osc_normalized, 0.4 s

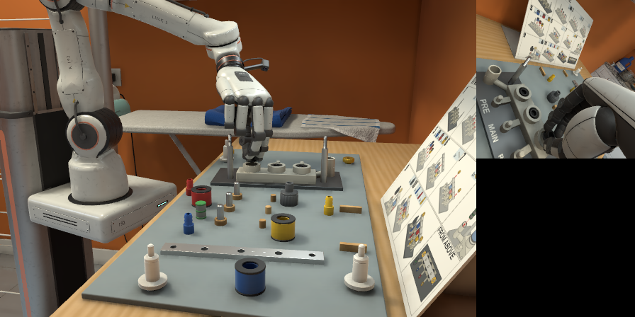R 506 45 82, 3 -13 -99, 82 -57 10, 8, tips 20 49 177, 34 79 179, 9 78 178, -14 61 79, -31 59 72. Base. Camera 957 -792 320, -48 84 -26, 87 50 -1

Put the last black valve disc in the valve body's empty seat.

[0.003, 0.002, -0.047, 0.000, 0.000, 0.000, 1.00, 0.000, 0.000, 0.000, 0.000, 0.000, 0.000, 0.000, 0.000, 0.000, 0.000, 0.000, 0.000, 0.000, 0.000, 0.000, 0.000, 0.000, 0.000]
